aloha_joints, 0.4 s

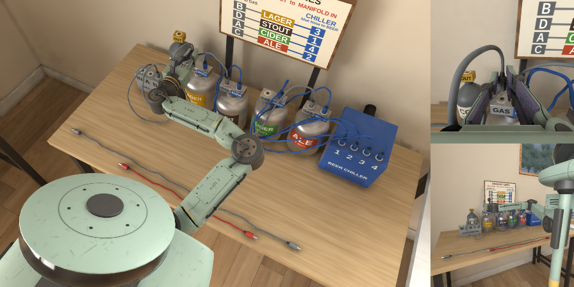R joints 25 105 -90 112 13 -84 -86, 858 250 1062, 100 4 1, 4 -100 1, 15. Torso joints 573. Base. Camera 65 -249 1950, 47 23 -85, 46 -89 1
[0.436, 1.828, -1.565, 1.955, 0.221, -1.474, -1.493, 0.13, 0.573, 0.000, 0.000, 0.000]

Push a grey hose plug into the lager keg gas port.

[0.451, 1.819, -1.569, 1.945, 0.207, -1.415, -1.493, 0.00, 0.573, 0.000, 0.000, 0.000]
